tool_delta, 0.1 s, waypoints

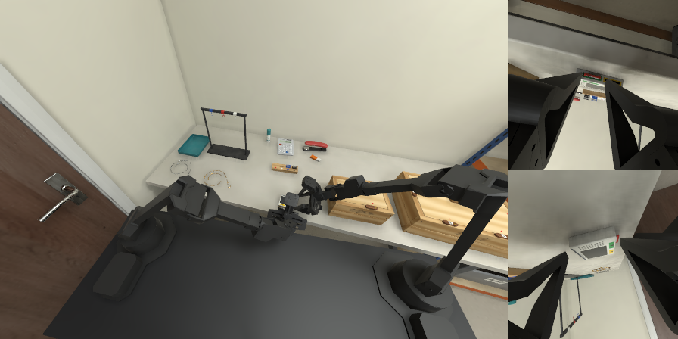R 196 672 427, -65 72 23, -33 1 -94, 66. L 149 679 380, 25 65 72, -95 0 33, 30. Camera 706, 0 73 68, 100 0 0

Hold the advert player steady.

R507498508501500502500 L499497503502500500501
